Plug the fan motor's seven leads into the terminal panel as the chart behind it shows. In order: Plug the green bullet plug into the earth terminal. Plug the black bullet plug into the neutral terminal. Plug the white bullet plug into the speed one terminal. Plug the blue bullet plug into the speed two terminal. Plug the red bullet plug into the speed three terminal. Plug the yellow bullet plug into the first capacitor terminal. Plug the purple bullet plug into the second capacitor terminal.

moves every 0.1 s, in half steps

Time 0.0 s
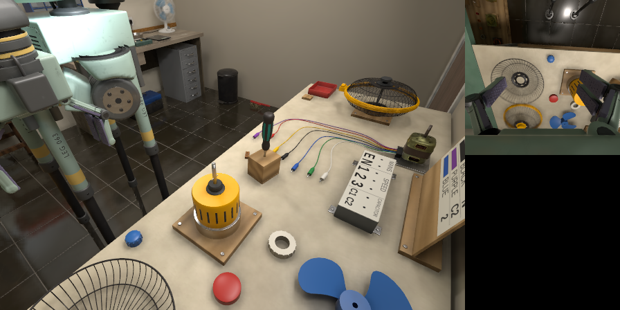C538 R435551316501600500555499584120e354520343

hold
Re501512489
Re506532473
Re509544464
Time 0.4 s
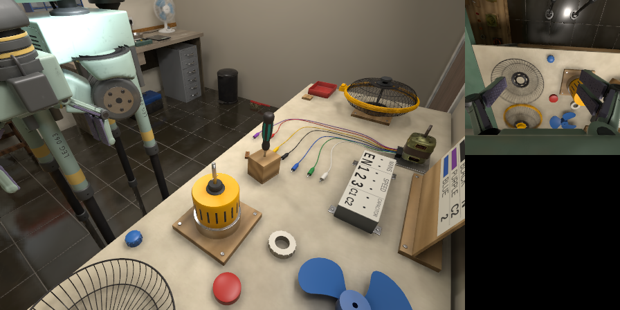C538 R435551316501600500555499584120e354523340

Re507536472
hold
hold
hold
hold
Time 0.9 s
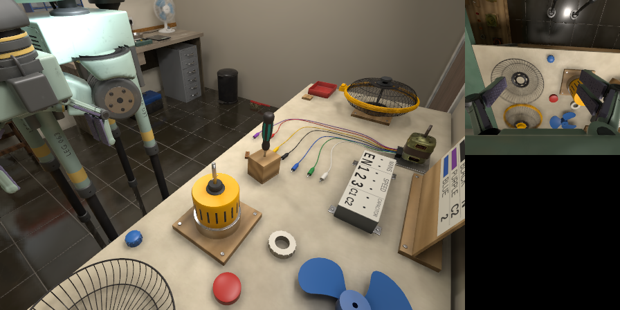C538 R435551316501600500555499584120e355528337

B499502499
B499505498
B498508497
B498510496
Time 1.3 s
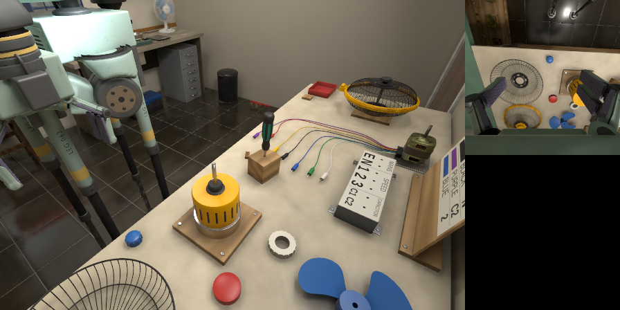C538 R435551317501600500555499583120e355528339

B497512495
B497514494
B496516493
B496519492
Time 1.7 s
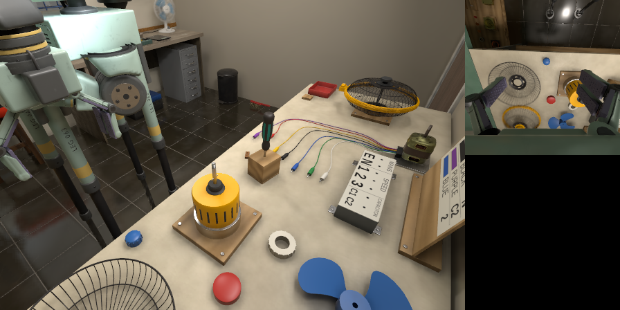C538 R435551322501600500557499582120e356528344

B495521491
B494523491
B494525490
B494527489
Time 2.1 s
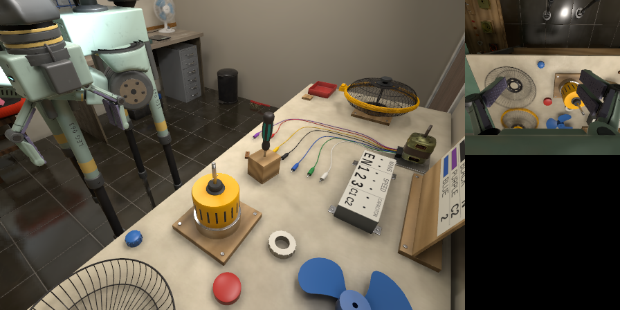C538 R435551330501600500559499581120e357528354

B493529487
B493531487
B492533486
B492534486
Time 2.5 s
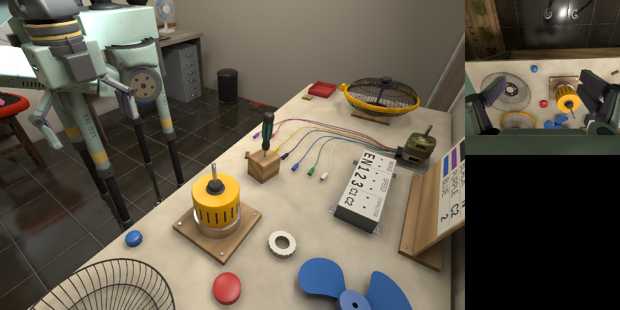C538 R436551340501600500562499578120e359528366

B492536485
B492537484
B491540483
B490540483
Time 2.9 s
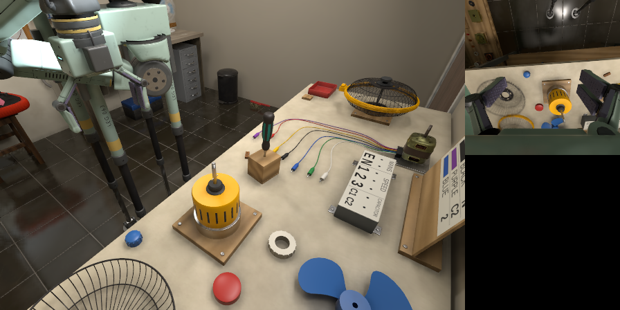C538 R438551352501600500566499575120e362528382

B490542483
B490543482
B490544481
B490546481
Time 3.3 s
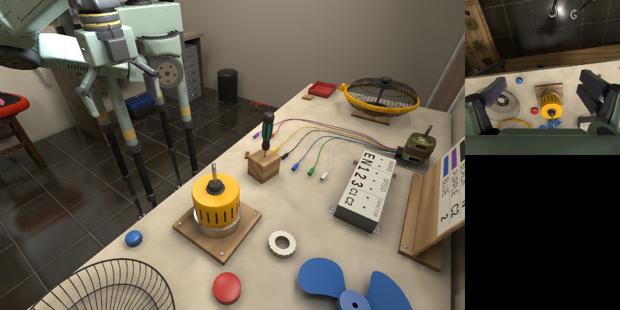C538 R441551366501600500570499572120e366528400

B490546481
B490547480
B489548480
B489549480
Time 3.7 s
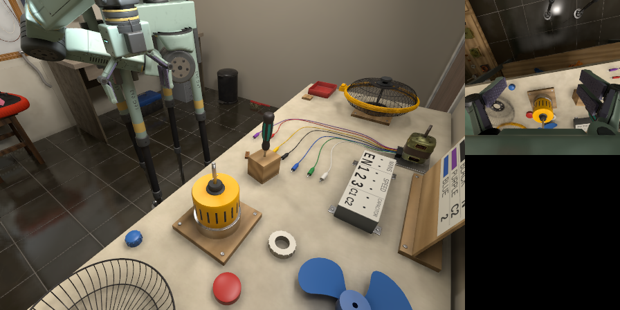C538 R445551381501600500574499568120e372528419

B489548480
B489549479
B489549479
B489549480
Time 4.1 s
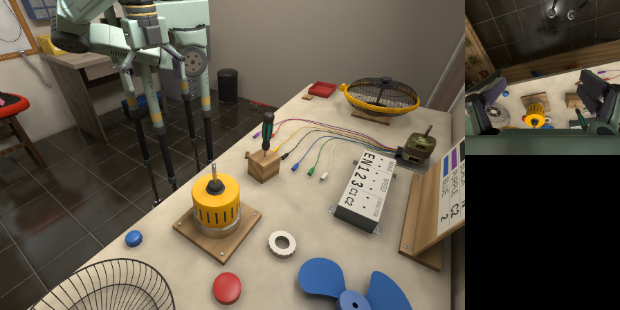C538 R449551396501600500578499563120e379528438

B489549480
B489549479
B489548479
B489548480
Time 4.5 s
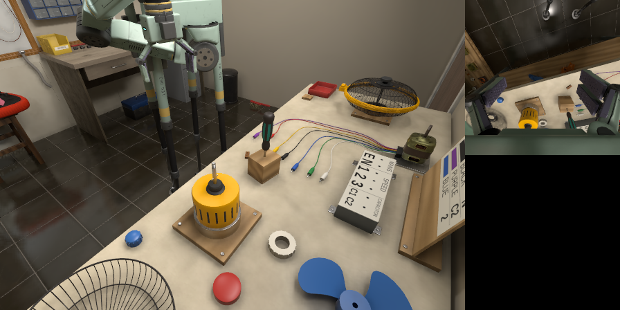C538 R455551411501600500581499558120e387528457

B489548480
B489547481
B489547480
B490545481
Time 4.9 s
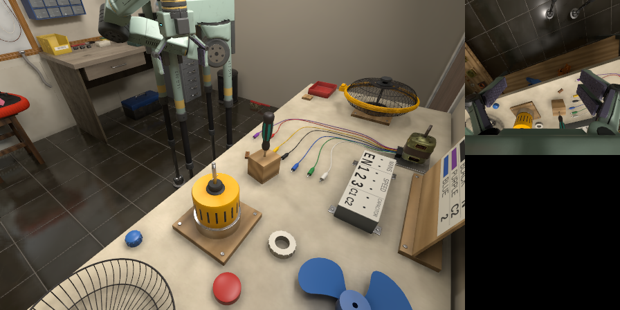C538 R461551425501600500584499554120e396528475

B490545481
B490544482
B490543482
B491541483
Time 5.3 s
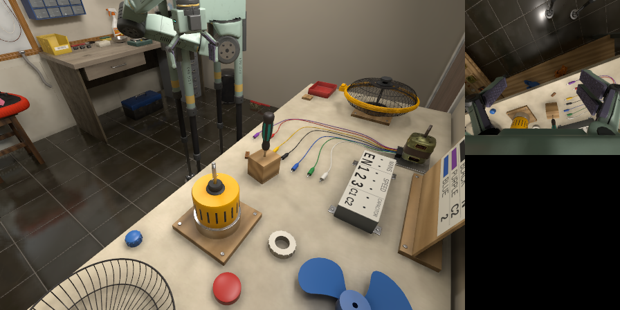C538 R467551436501600500587499550120e406528491

B491539483
B491538484
B492537485
B492536485
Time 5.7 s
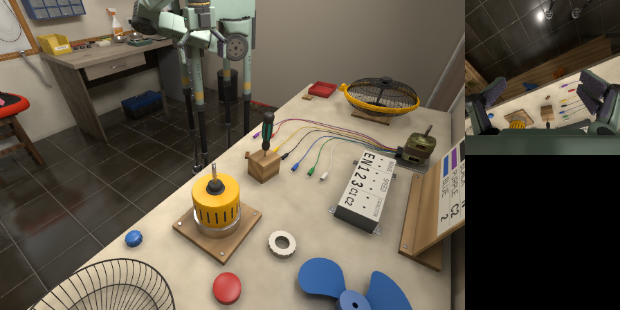C538 R474551448501600500589499545120e414528504

B492533486
B493531487
B493529488
B494528488
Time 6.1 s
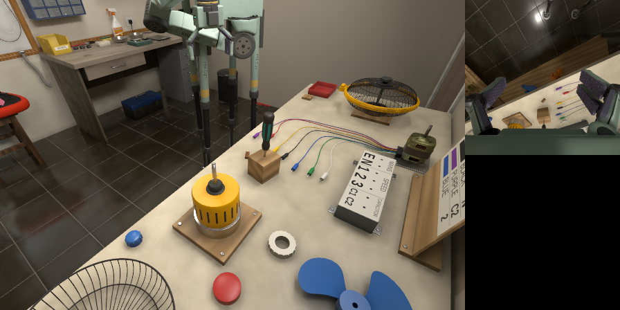C538 R479551456501600500591499542120e422528515

B494526489
B495523490
B495521491
B495519492
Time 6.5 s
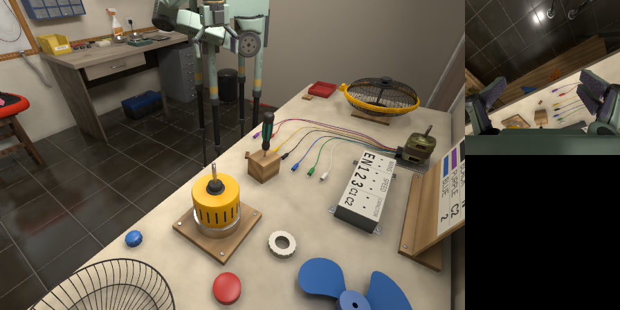C538 R484551462501600500592499539120e428528523

B496517493
B496514494
B497512495
B498509496
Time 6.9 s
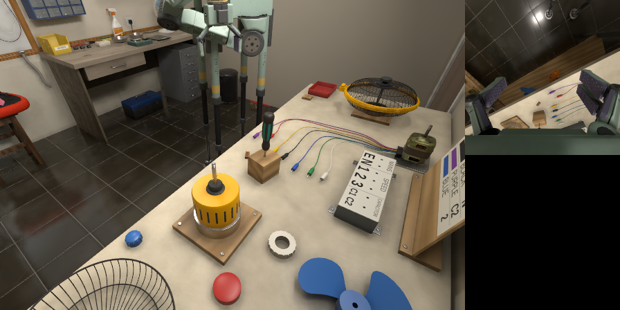C538 R486551466501600500593499538120e432528528

B499507497
B499505498
hold
hold
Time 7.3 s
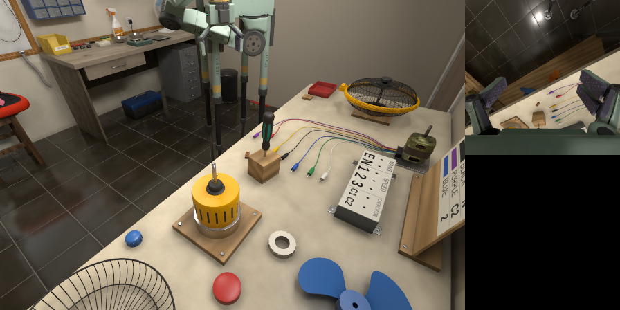C538 R487551467501600500593499537120e434528530

hold
R499520477494490506460e504486505
R501542453487478511460e510468510
R506566428480464516460e509476496
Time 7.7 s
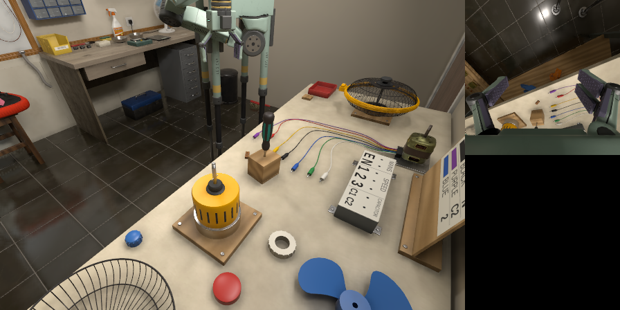C538 R487556461496600494588506546112e435525530

R510576412474454522460e501504469
R520580401470446525460e499528444
R534576398467442527460e500534438
R550570397466436529460e500548429
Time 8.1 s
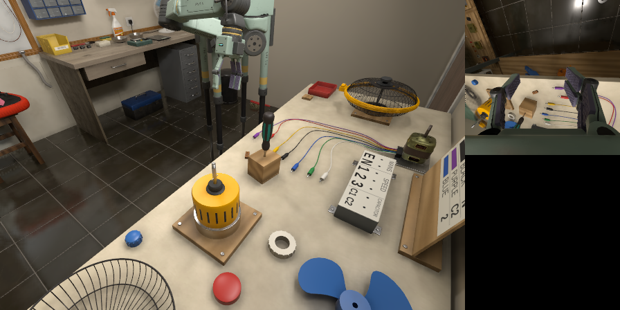C538 R492572441485594470562533571077e435528521

R562562404465434531460
R573554410464432533460
R579542418464432533465
R585532428466432534500e518514446
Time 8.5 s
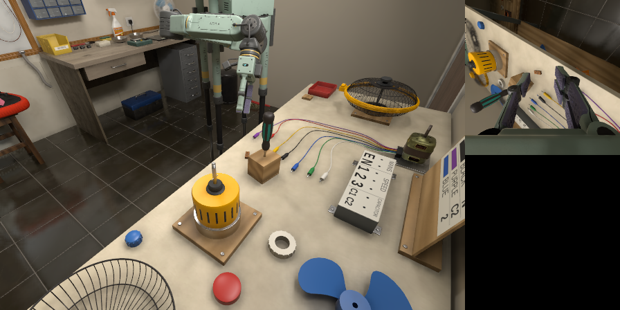C538 R506583423485580442515560579041e438535506

R591528434465430535500e521508450
R593520444465432535500e521506454
R591514452466434536500
R590512456465432538500
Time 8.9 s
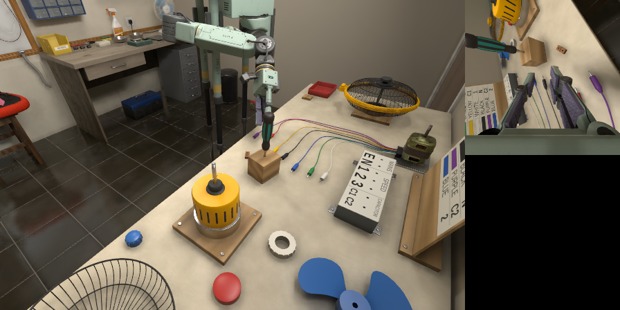C538 R525587411499561421464573557028e442536496

R588512460466432541500
R579512464466434541500
R569510465468436542500
R560510465468436542500e511490488
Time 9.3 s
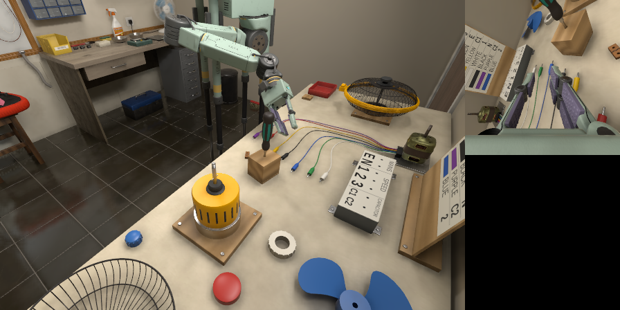C538 R540589403522545414425565515028e446537490

R551510466467438543500
R543510464468438546500
R534510464469438547500
R525506463469436547500
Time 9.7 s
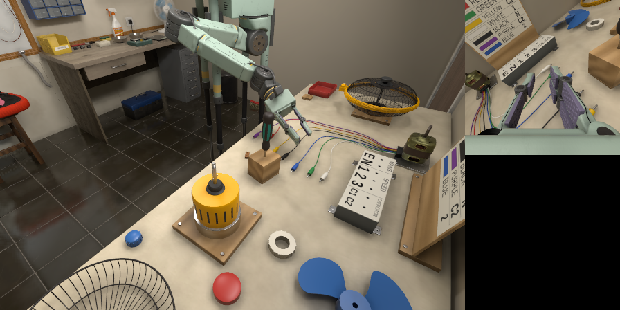C538 R548591396545538419413536468028e449533488

R521504466471436548500
R516502470472436546500
R516502475474436547500
R514502478477436547500
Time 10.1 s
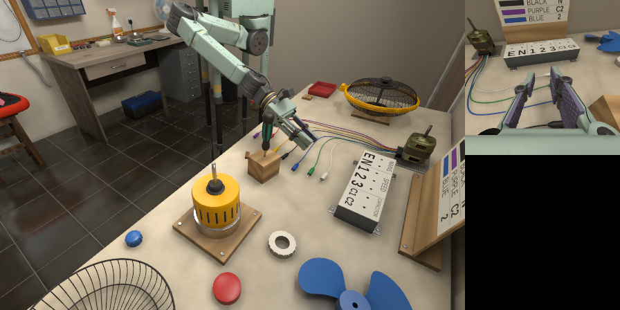C538 R552591390565542437431499428028e452527486

R516502484478436547500
R513504489482436549500
R511508492484438550500
R510510494484440550500
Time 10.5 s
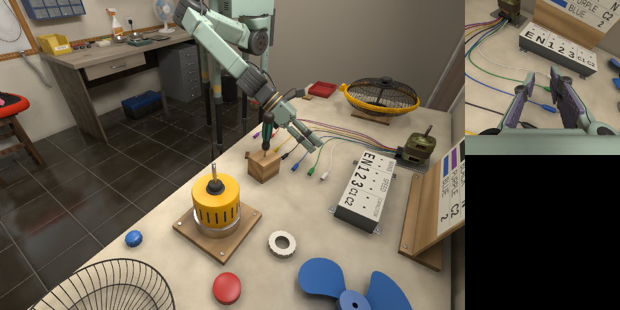C538 R555593387571560462475470408028e461522479

R510512494485438551500e552498456
R507514492488440555500e547520453
R501518489489442558500e551528448
R497520485491444559500e564522446
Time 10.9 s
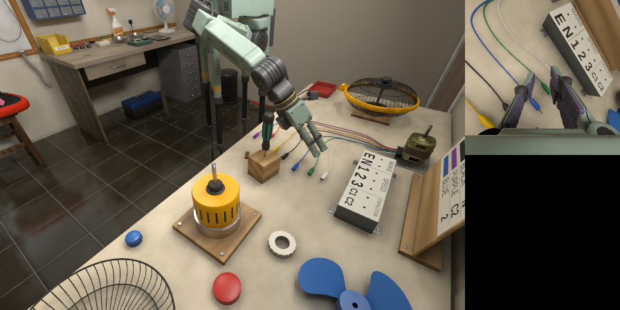C538 R555596385554582483529463412028e470524470

R498520483491446561500e584506446
R498520478493450562500e594506449
R501518478495454563500e606504453
R502518480498462558500e605500462
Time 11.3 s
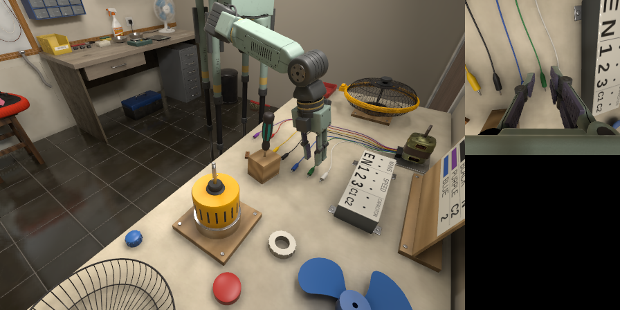C538 R555599381523597492566478428028e489527459

R506516485498470549500e597496473
R506512489499480536500
R506508494498488524500
R502504496499494513500
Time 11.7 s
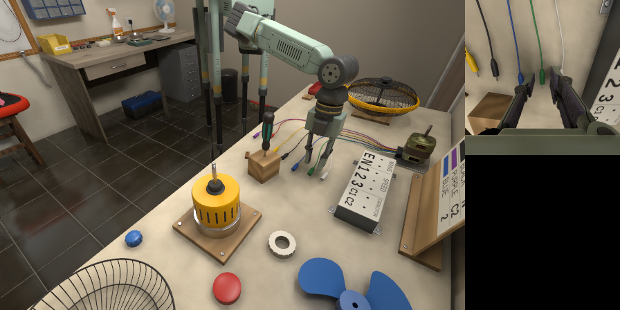C538 R556602379496600493581499441028e504526455

R503502499
hold
hold
hold
R500516500
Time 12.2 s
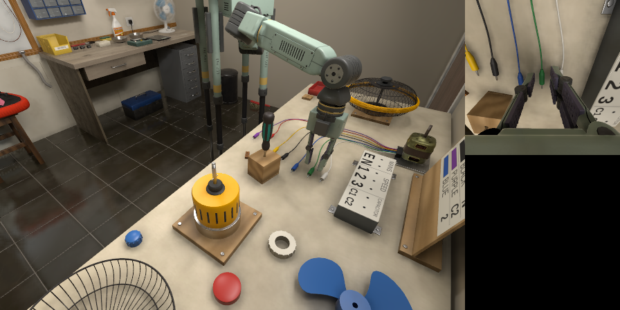C538 R556602379495600493581500441028e506527455

R500530500
R499534502
R500522500500500500472
R498512499
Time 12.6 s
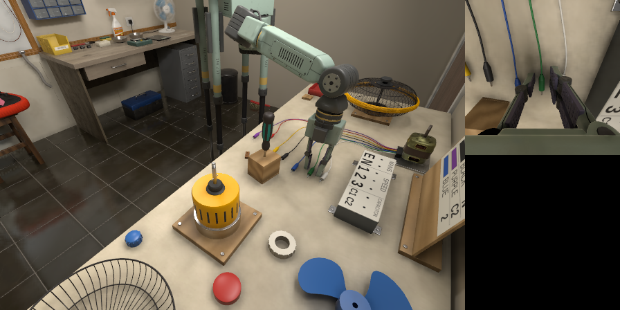C538 R556607379495600493581500441025e506529454

R498510499
R497510501
hold
hold
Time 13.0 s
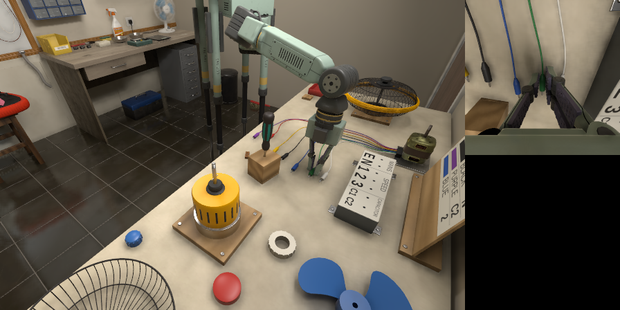C538 R557607379496600493581499441011e506529454

hold
hold
R508482502499506493500
R521458500500514484500
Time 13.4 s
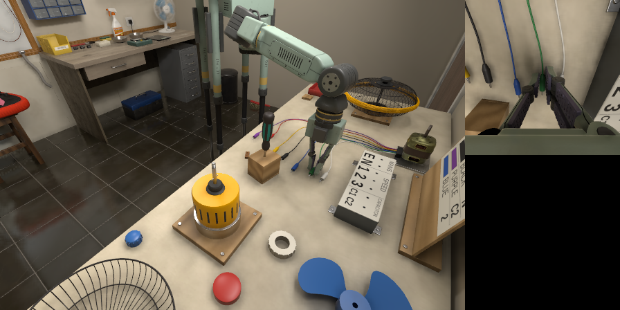C538 R557605379499600492579497439011e505529454

R538446498498524471500
R547456498496530461500
R548470499497534455500
R546476500497536452500
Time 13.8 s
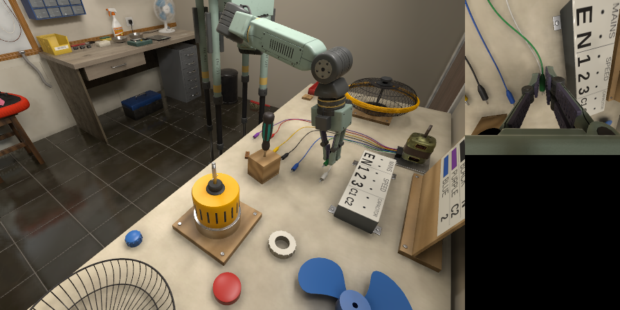C538 R567597378523597488560476424011e499527456

R545482502497538451500
R544482504497538451500
R544484504498538453500e451498519
R548484504498538453500
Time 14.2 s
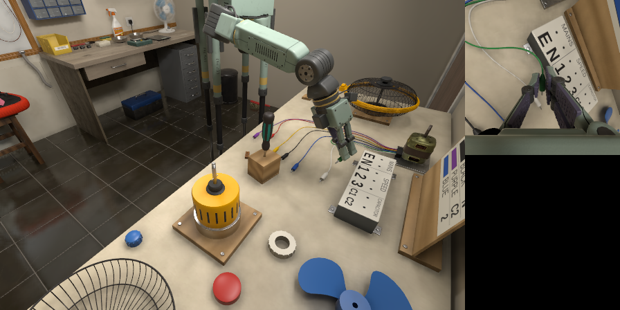C538 R576593379549584476526460412011e488527460

R550484505500538454500
R550482505502538455500
R551480507503538454500
R548480508504534452500
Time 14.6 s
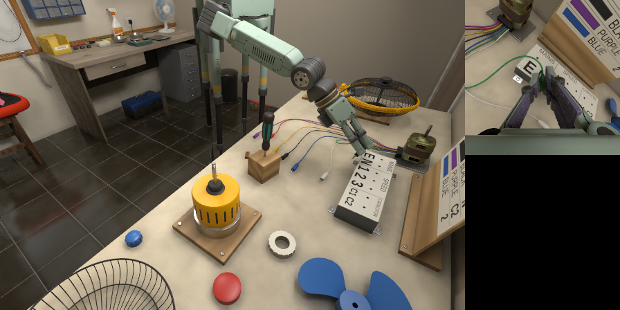C538 R587589380565566462489459410011e483525463

R539484508505528450500
R529486505506524448500
R525490505507522447500
R523490504505520446500
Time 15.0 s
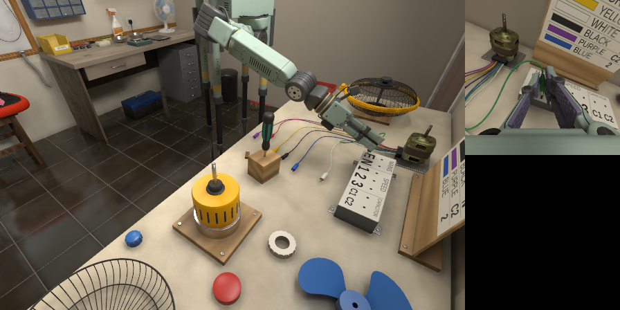C538 R593587381577542452460472413011e480527463

R519494503504518447500
R516496500506518448500
R517498498504514455500
R519504494505512462500
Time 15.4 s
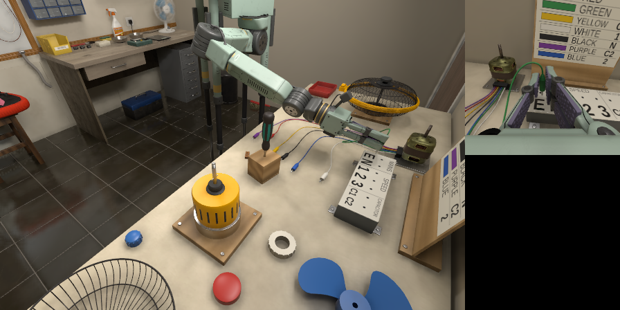C538 R596586381581516443444492418011e476540461

R518508492503508474500
R517510489501504482500
R511508492500502491500
hold
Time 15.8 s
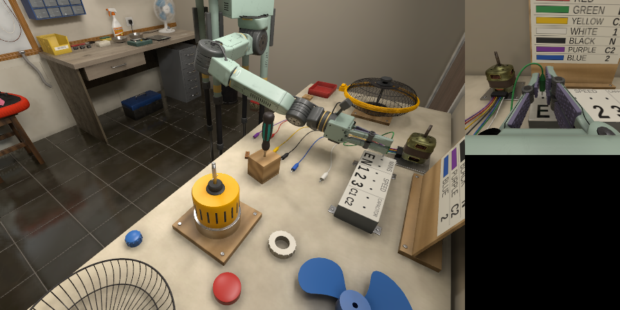C538 R599588379580508441441500419011e477552460

hold
hold
hold
R500504500499500502500
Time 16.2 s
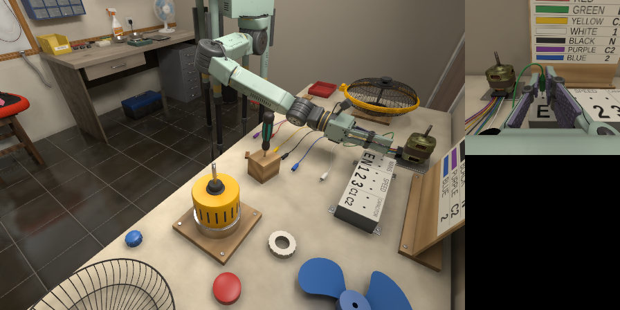C538 R599588379580508441441499420011e477552459

R499508497
R499510497
R499510497
R500512500
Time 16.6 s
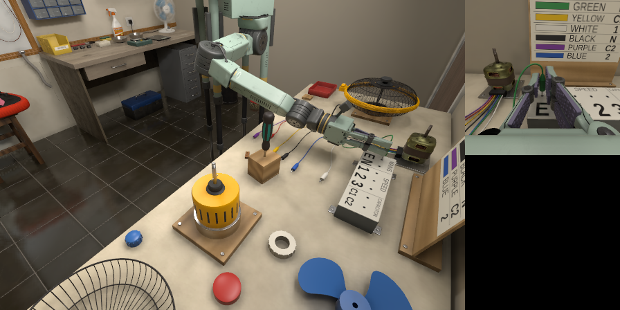C538 R599590379580508441441499420011e477554459

R500516500
R500524500
R500530500501500503500
R500532500504500505500
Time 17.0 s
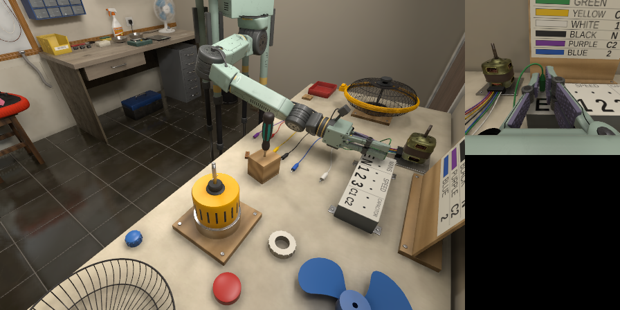C538 R599593379580507441441498420011e477557459

R500536500505500507500
R500532500
R499528502
R499516502505498503500
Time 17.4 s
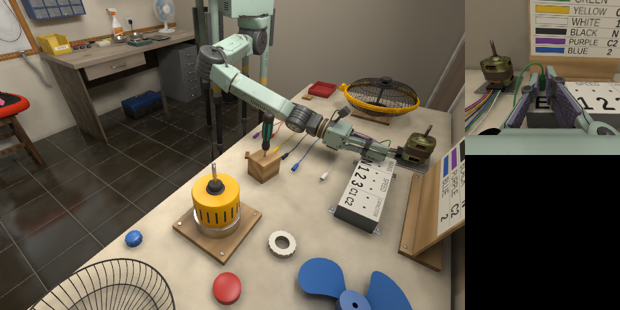C538 R599594379580508440440498420011e478558459

R499504502502498501500
R499498502
R499496502500500500500
R499494502
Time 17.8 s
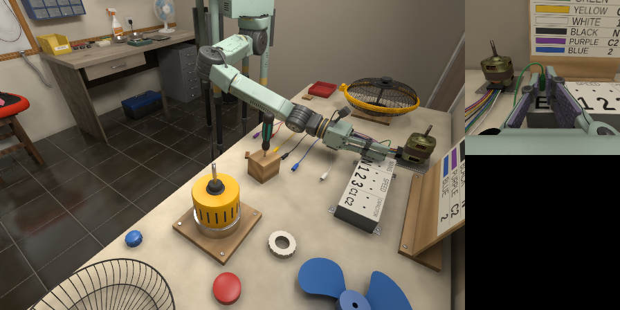C538 R599594379580508441441498419011e477558459

hold
hold
R499494502500500500512
hold
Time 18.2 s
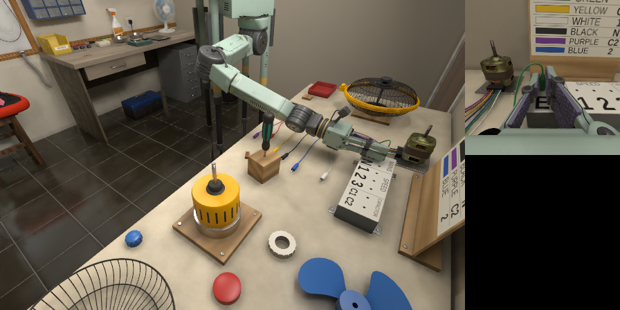C538 R599594379580509441441498420011e477557459

hold
hold
hold
hold
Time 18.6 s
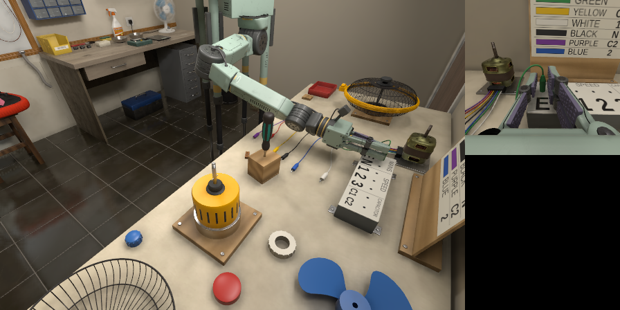C538 R599593379580508441441498420019e477557459

hold
hold
R493500505500498504500
R475500516499492515500
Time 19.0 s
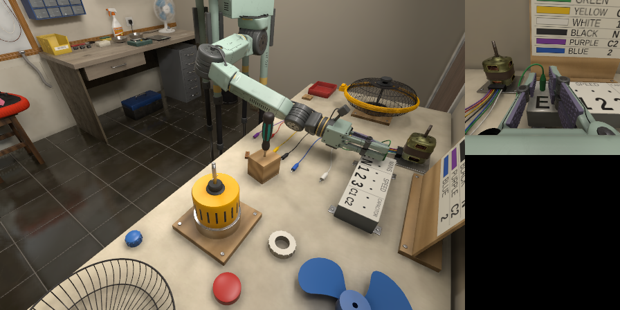C538 R598593380581510442442497419023e477556460

R466500520495486529500
R467498518494480540500
R475500512494478549500
R478504506494476556500
